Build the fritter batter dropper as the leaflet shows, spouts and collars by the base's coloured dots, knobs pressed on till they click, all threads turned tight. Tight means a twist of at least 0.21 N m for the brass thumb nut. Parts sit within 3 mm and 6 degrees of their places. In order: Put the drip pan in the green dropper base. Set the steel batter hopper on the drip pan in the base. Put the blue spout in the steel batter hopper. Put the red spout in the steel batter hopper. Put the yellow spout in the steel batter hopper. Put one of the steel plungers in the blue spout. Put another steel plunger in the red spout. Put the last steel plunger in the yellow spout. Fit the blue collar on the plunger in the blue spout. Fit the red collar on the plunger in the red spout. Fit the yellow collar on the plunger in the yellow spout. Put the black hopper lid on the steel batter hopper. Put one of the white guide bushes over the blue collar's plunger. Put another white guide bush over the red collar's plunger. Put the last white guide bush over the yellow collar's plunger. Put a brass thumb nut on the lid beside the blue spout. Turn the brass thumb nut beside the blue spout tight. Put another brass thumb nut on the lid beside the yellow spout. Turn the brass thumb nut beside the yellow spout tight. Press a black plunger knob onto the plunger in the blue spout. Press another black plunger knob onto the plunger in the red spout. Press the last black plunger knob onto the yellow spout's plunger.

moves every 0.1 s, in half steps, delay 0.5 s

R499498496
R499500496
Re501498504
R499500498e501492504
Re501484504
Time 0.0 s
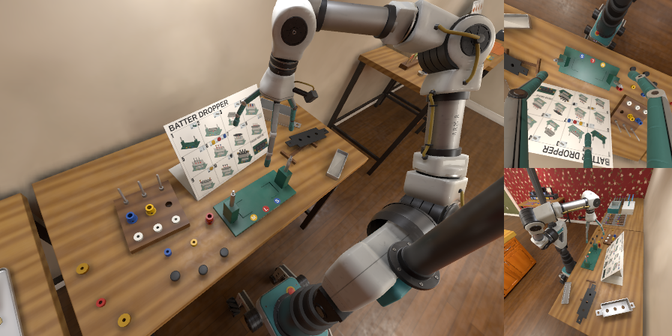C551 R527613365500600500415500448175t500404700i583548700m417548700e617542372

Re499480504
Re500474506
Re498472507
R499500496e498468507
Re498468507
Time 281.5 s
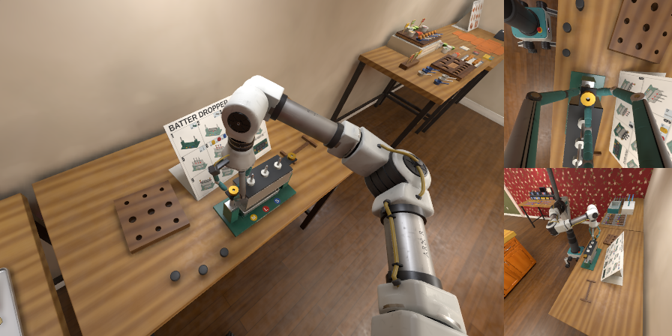C551 R508646339500600500458500591040t500473699i522513699m477513699e594590319

hold
hold
R501498498500502500500t500502500i498499500m502499500
R501498498500504500500t500508500i496498500m504498500
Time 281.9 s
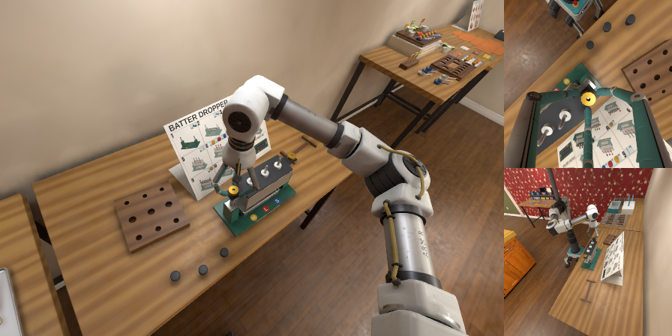C551 R508646340499600500414499551040t500473699i522513699m477513699e594591319

R501498498500506500500t500505500
R499498496500506500500t500504500i496498500m504498500
R499496496500512500500t500503500i496498500m504497500
R499496496500520500500i496498500m504497500e504492499
R501496496500538500500t500504499i495497499m504497499
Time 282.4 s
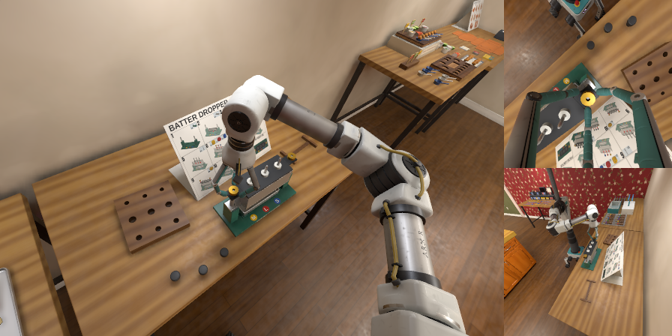C551 R508646340499600500414499550039t500474699i522513699m477513699e594591319

R501498496500558500500t500507497i490494496m509495496
R501498498500588500500t500509496i488493495m511493495
R499498498500614500500t500508497i488494495
R499496496500628500500t500508498i487494496
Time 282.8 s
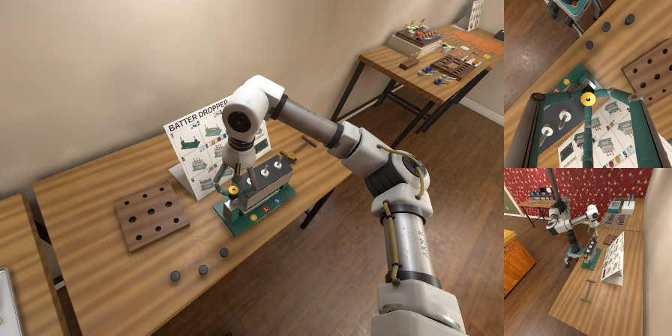C551 R508646340499600500416500554028t500480699i518511699m483510699e594591319

R499496496500634500500t500509498m510492497
R499496496500634500500i486495496
R501496498500636500500t500510497m511492496e504496499
R501496498500636500500
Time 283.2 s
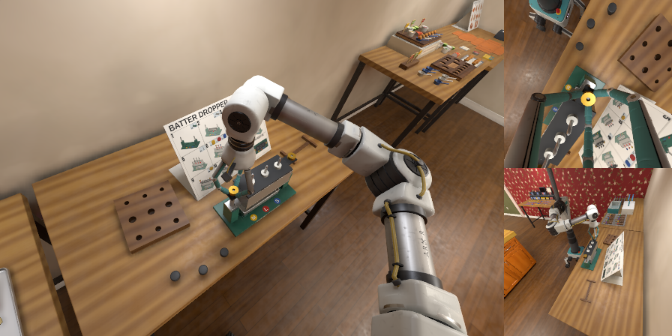C551 R508646339500600500439500579024t500482698i517509699m485510699e594590319

R501496498501636502500i486493495m512492495
R501496498501634502500t500511497i485493495m513492495
R501496498500634500500
R499496498500634500500
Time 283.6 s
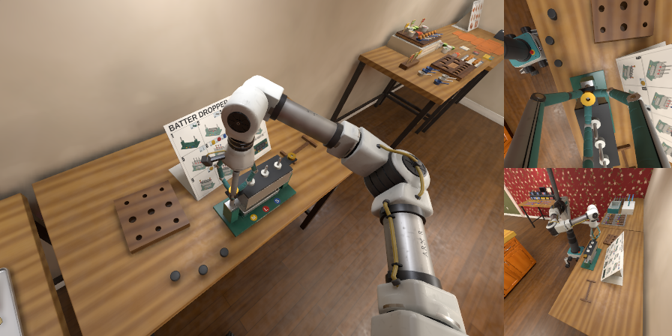C551 R508646339500600500517500599024t500481699i516509699m484509699e594591319

R499496498500636500500t500513496i485493494m515491494
R501496496500636500500t500510497i488494495m513493495e504494499
R501496496500634500500t500511497i486492495m515492495
R501496498500634500500t500510497i488493496m513493495
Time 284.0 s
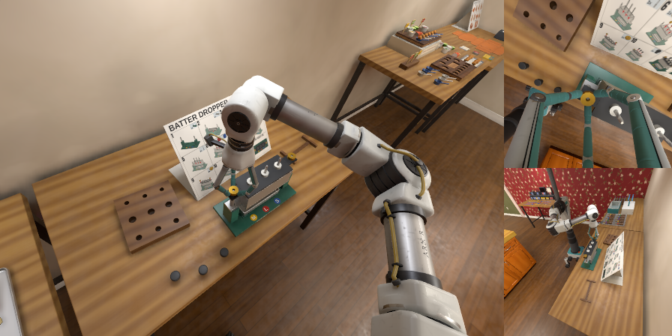C551 R508646339500600500585500552024t500481699i516509699m484509699e594590319

R501496498500634500500t500508498i490495497m510494497
R501496498500636500500
R501496498500636500500t500509497i488494496m512492495
R501498496500636500500t500511497i486493495m514491494
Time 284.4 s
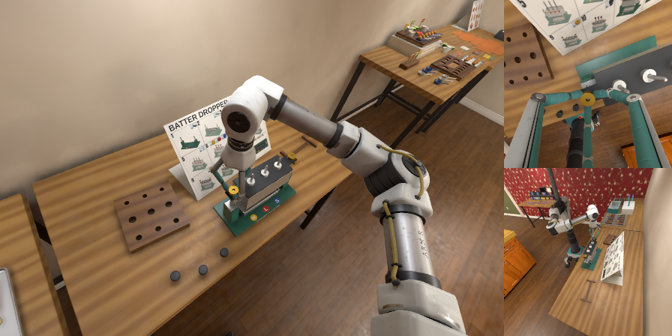C551 R508646339500600500595500470024t500481699i515509699m484509699e594591319

R501498496500634500500t500512496i485491494m516490493e504498499
R501496496500634500500m516490494
R501496498500634500500t500507498i490494496m510493496
R501496498500636500500
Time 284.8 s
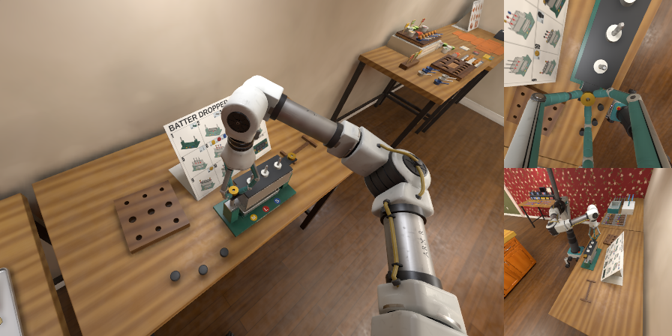C551 R508646340500600500541500409024t500482699i516509699m483509699e594590319

R501496496500636500500
R501496496500634500500t500508498i487493496m512492496
R499496496501626502500t500510497i485492495m514491495e504494499
R499496498501588502500
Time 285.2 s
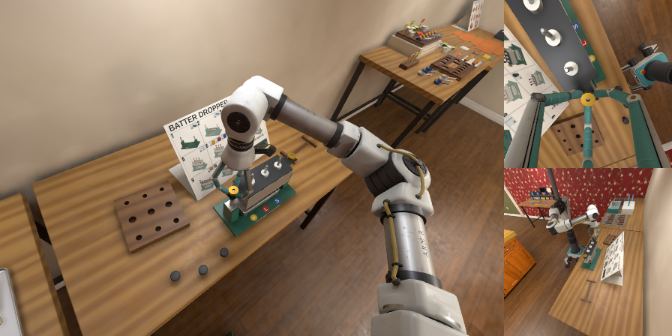C551 R508646340500600500458500409024t500482698i516510699m484509699e594590319

hold
R501496498500512500500
hold
hold
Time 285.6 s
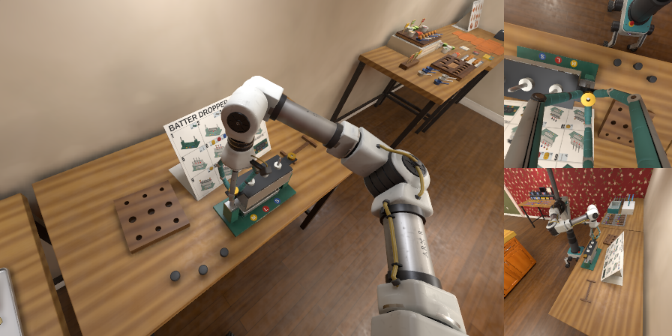C551 R508646339500600500404500472024t500482698i516510699m484510699e594591319

R499496496500496500500t500508498i487494496m510492496
R499496496500490500500t500503499i496498499m504497499
R499496496500476500500t500499500i501500500m500501500
R499496496500458500500t500499500i501501500m499501500
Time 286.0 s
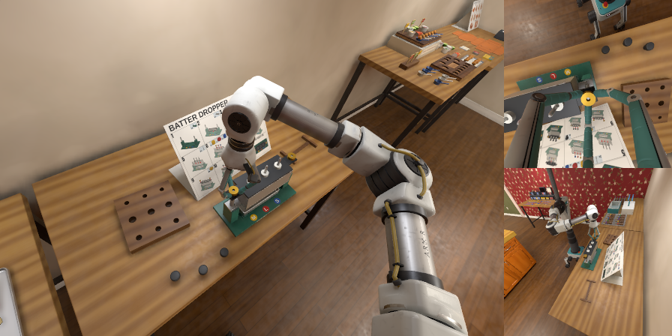C551 R508646340499600500401499510024t500482698i517510699m485510699e594590319

R499498496500424500500t500498500i502501500m499501500
R499498496502392499500t500498500i502501500m498501500
R499498498502370499500t500496500i504502500m496503500
R499496496502364499500t500496500m496503500
